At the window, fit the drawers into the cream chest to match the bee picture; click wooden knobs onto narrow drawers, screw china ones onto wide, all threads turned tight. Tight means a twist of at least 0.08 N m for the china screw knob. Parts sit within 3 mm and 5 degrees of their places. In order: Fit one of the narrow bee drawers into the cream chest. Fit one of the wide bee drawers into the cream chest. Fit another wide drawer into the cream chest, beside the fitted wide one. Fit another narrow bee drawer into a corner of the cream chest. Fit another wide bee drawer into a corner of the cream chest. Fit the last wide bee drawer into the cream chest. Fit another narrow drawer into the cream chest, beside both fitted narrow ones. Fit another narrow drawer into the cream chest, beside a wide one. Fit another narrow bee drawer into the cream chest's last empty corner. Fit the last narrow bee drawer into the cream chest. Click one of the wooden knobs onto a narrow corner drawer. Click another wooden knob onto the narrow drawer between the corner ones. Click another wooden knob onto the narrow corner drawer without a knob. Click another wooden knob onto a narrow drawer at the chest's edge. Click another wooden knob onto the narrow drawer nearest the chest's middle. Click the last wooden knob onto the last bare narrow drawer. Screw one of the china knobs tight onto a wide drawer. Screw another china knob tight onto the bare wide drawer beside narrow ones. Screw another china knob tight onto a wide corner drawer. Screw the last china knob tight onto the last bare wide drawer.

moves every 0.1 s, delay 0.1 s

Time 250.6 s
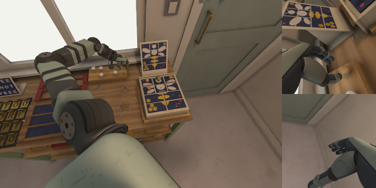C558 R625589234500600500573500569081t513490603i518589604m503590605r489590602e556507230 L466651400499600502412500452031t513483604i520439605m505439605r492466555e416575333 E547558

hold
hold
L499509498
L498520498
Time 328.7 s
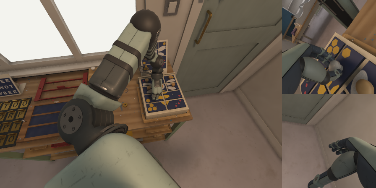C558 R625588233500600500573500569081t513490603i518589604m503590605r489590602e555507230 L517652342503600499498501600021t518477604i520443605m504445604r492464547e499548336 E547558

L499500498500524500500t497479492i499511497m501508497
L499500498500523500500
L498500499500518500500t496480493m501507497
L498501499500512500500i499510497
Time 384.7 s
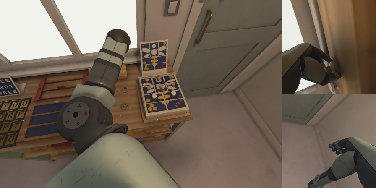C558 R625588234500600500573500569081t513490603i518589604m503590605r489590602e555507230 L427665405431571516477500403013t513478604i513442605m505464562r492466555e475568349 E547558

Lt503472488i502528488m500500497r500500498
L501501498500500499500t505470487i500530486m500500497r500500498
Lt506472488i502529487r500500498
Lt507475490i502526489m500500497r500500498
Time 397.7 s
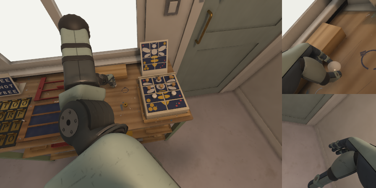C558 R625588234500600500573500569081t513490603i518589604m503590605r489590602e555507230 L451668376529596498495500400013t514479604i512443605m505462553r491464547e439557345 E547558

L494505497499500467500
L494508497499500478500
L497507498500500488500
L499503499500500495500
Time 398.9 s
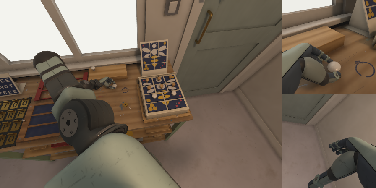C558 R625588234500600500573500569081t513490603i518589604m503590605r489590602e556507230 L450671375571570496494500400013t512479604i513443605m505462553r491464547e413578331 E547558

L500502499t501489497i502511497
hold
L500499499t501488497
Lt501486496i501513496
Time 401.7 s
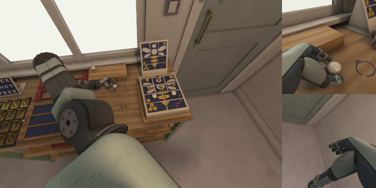C558 R625588234500600500573500569081t513490603i518589604m503590605r489590602e556507230 L450671375571570496494500400026t513488604i512434605m505464562r491466555e413578330 E547558

L488481500
L488469500
L492460500
L496459499e526474517
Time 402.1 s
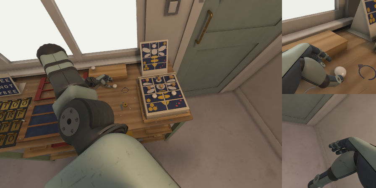C558 R626588234500600500573500569081t513490603i518589604m503590605r489590602e556507230 L446663376571571495494500400026t513488604i512434605m505464562r491466555e418573335 E547558

L498464499e515476508
L499477499e506483502
L499490499
hold
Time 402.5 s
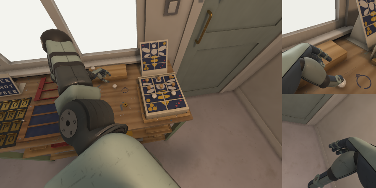C558 R625588234500600500573500569081t513490603i518589604m503590605r489590602e555507230 L445651376571571496494500400026t513488604i512434605m505464562r491466555e426563340 E547558

hold
hold
hold
L501499498
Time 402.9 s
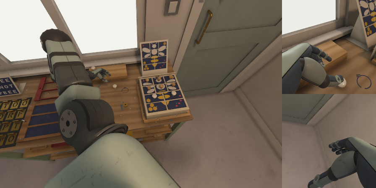C558 R625588234500600500573500569081t513490603i518589604m503590605r489590602e556507230 L445651376571570495494500400026t513488604i512434605m505464562r491466555e426563340 E547558

L501499497
hold
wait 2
Li500499500
Lt500504501i501494501m499500507
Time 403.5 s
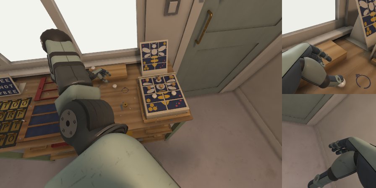C558 R625588234500600500573500569081t513490603i518589604m503590605r489590602e556507230 L445651376571570495494500400026t513488604i512434605m505464562r491466555e426563340 E547558

Lt500512501i504486501m499493524
Lt500519500i505484500m499471539
Lt500518498i503484498m500452534
Lt500512498i502490498m501460519
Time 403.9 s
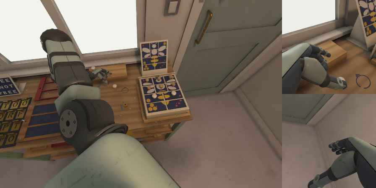C558 R625588234500600500573500569081t513490603i518589604m503590605r489590602e556507230 L445651376571570495494500400056t513502605i517419606m504449596r491466555e426563340 E547558

Li503494498m501474503
Lm501487500
hold
L502501499501500504500t500498501i501502501m500505500
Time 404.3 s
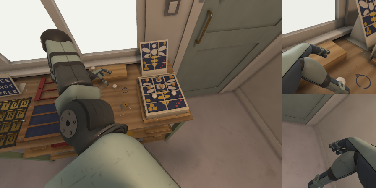C558 R625588234500600500573500569081t513490603i518589604m503590605r489590602e556507230 L445651376571570495494500400081t513510603i519414605m505411606r491466555e426563340 E547558

L505505499501500512500t500494501i501505500m500511500e511486504
L509509499501499521500t500491501i500508500m500511500e522475507
L511510499502499529500t500489501i500509500m500509500e538470511
L511511499502499534500t500491501i500509500m500509500e553471513
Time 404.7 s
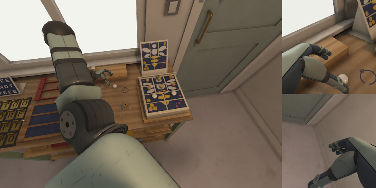C558 R626588234500600500573500569081t513490603i518589604m503590605r489590602e556507230 L447654376555583497495500400071t512505604i520421606m505422606r491466555e431558341 E547558

L512512498501499535500t500494499i500510500m500511500
L511511498501499532500t500495499i500510500m500507500
L510510498501500526500t500493499i500504499m500505499
L507508498501500518500t500491500i500503500m500504500
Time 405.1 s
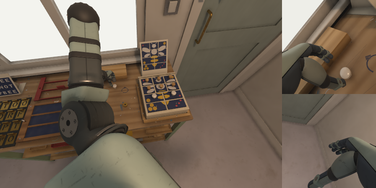C558 R625588234500600500573500569081t513490603i518589604m503590605r489590602e555507230 L450660376512599500496500400050t513495605i520433606m505433606r491466555e453548346 E547558

L503504499t500499500i500502500m500502500
L500501499500500503500t501488499i499510499m500508499r500500499
Lt500499500i500502500m500501500r500500501
hold
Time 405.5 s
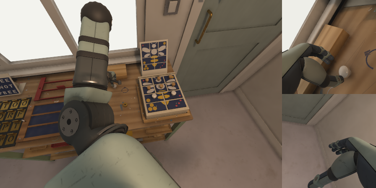C558 R625588234500600500573500569081t513490603i518589604m503590605r489590602e555507230 L451662375500600500496500400035t513486605i519439605m505438605r491466555e462547346 E547558

L500503498t500501500r500500501
L500513496500499500500t500499500m500498500
L499520495
L499521496
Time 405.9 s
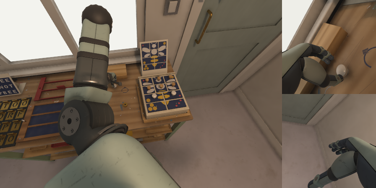C558 R625588234500600500573500569081t513490603i518589604m503590605r489590602e555507230 L451666375500600500497500400037t513486605i520436605m505436605r491466556e462549347 E547558

L499516498
L499508499
hold
hold
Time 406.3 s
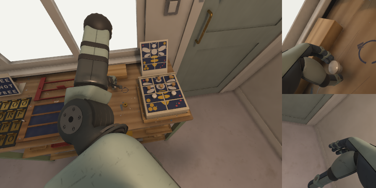C558 R625588234500600500573500569081t513490603i518589604m503590605r489590602e555507229 L451671374500600500497500400037t513486605i520436605m505435605r491466556e461556348 E547558

Lt500499500i500502500m500501500
Lt500495500i500505500m500504500
Li500505500m500505500
L500498499t500495500i500506500m500505500
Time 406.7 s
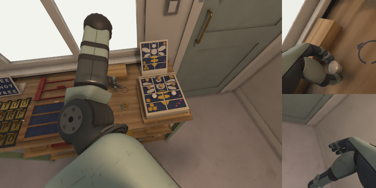C558 R625588234500600500573500569081t513490603i518589604m503590605r489590602e555507230 L451671374500600500497500400032t513483605i520439606m505438605r491466556e461556348 E547558

Lt500495500m500505500
Lt500493498i500504499m500503499r500500499
Lt501484496i499508498m500507498r500500497
Lt502481494i499510497m500508497
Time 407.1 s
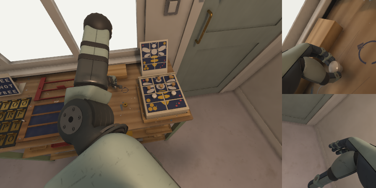C558 R625588234500600500573500569081t513490603i518589604m503590605r489590602e555507230 L451671374500600500497500400024t513479604i520443605m505442605r491466555e461555348 E547558

Lt502484495
Lt501485496r500500498
Lt501488497m499506498r500500498
Lt501491498i499507499m499505499r500500498
Lt501492498i499506499m500504499r500500498
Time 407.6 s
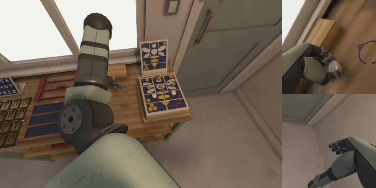C558 R625588234500600500573500569081t513490603i518589604m503590605r489590602e555507230 L451671374500600500497500400022t513478604i520444605m505443605r491466552e461555348 E547558

Lt501492498i499505499m500503499r500500498
Lt501494499i499504499m500502499r500499498
Lt500495499r500499498
hold
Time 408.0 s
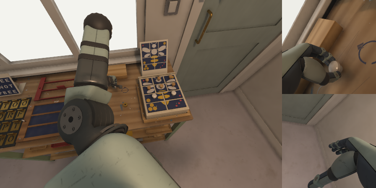C558 R625588234500600500573500569081t513490603i518589604m503590605r489590602e555507230 L451671374500600500497500400023t513479604i520443606m505443605r491466549e461555348 E547558

Lm500501500
Lr500500501
hold
L500488498t501494499m500502499
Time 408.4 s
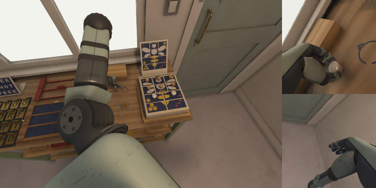C558 R625588234500600500573500569081t513490603i518589604m503590605r489590602e555507230 L451671374500600500497500400023t513479604i520443606m505443605r491465548e461555348 E547558

L500473499
L500457499501497500500
L501447498501493500500
L506445495500489500500t501493499i499505499
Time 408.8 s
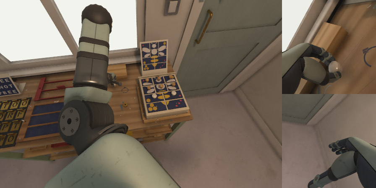C558 R625588233500600500573500569081t513490603i518589604m503590605r489590602e555507229 L451662374500600500498500400023t513479604i520443606m505443605r491465549e463547346 E547558

L512450491500487500500t501492498m500503499r500499499
L527466489500485500500t501491498r500499498
L542485490500483500500t501492498
L551497489500483500500
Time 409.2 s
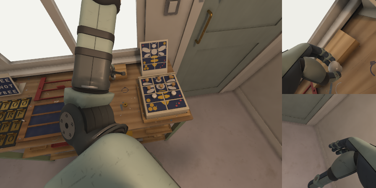C558 R625588234500600500573500569081t513490603i518589604m503590605r489590602e555507230 L456642372500600500516500401023t513479604i520443606m505443605r491464548e476528335 E547558

L553500486500483500500
L551500480500483499500
L548499474501483499500
L544499468501484499500
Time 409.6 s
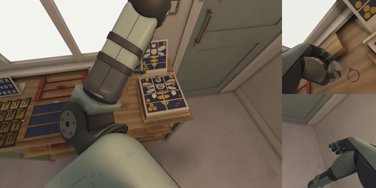C558 R625588234500600500573500569081t513490603i518589604m503590605r489590602e554507230 L477642366500600500539500408023t513479604i520443606m505443605r491464547e502529322 E547558

L541500463500484500500e528500466
L537501459500484500500e513496478
L534501457500485499500e505495485
L532501457500485499500e504497489
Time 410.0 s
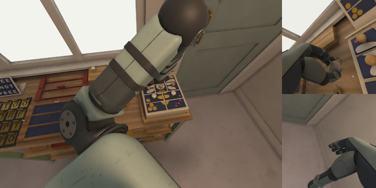C558 R625588234500600500573500568081t513490603i518589604m503590605r489590602e554507230 L494642351499600500559501419023t513479604i520443606m505443605r491464547e514529309 E547558

L533500458500485499500e504500493
L537501462500486500500e505504497
L540502466499488500500e507509499
L534507475499492500500e511514499
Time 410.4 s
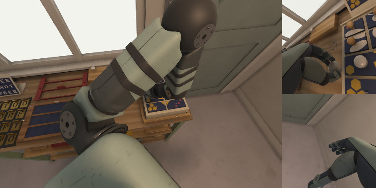C558 R625588234500600500573500569081t513490603i518589604m503590605r489590602e555507230 L508642334500600501574501433023t513479604i520443606m505443605r491464547e516529305 E547558

L523514483500495499500e512518502
L511513492e508516504
L503506497
hold
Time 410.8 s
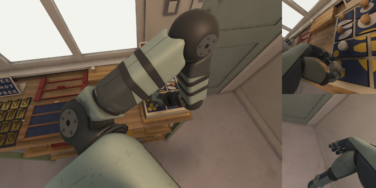C558 R625588234500600500573500569081t513490603i518589604m503590605r489590602e554507230 L519646326500600501580500440023t513479604i520443606m505443605r491464547e520535305 E547558

L498499499499500500500
hold
hold
hold
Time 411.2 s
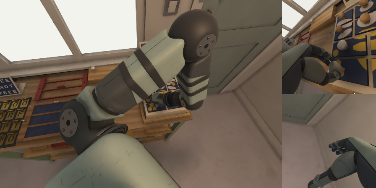C558 R625588234500600500573500569081t513490603i518589604m503590605r489590602e554507230 L519646326500600500580500440023t513479604i520443606m505443605r491464547e520535305 E547558

hold
L498500501
L497500502
Li499506498
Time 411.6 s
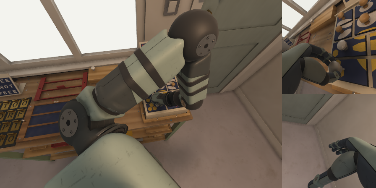C558 R625588234500600500573500569081t513490603i518589604m503590605r489590602e554507230 L519646327500600500580500440023t513479604i520443606m505443605r491464547e520535305 E547558

hold
hold
L498500500t500490498i499507498
L497503500501500500500t501489497m500504499
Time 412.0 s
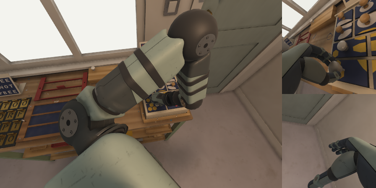C558 R625588234500600500573500569081t513490603i518589604m503590605r489590602e554507230 L519646327500600500580500440023t513479604i520444605m505443605r491464547e520535306 E547558

L497504500t501488497
L498504500
L499504500
L499504500t501489497
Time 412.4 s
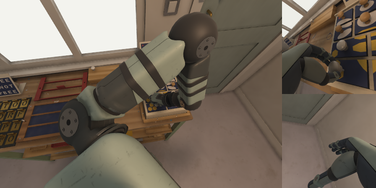C558 R625588234500600500573500569081t513490603i518589604m503590605r489590602e554507230 L518648327500600501580500440022t513478604i520444605m505443605r491464547e520537306 E547558

L499504500
L499504500
L499504500
L499504500
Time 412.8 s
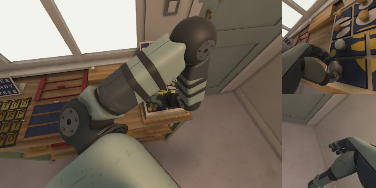C558 R625588234500600500573500569081t513490603i518589604m503590605r489590602e554507230 L518649327500600501580500440022t513478604i520444605m505443605r491464547e521538306 E547558

L499503499
L499502499
hold
L498500500
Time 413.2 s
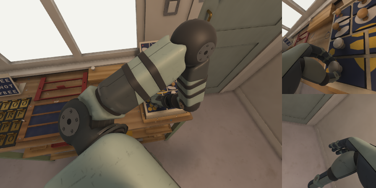C558 R625588234500600500573500569081t513490603i518589604m503590605r489590602e554507230 L518651327500600501580500440022t513478604i520444605m505443605r491464547e522539306 E547558

L498500500
hold
hold
L499500500500506500500
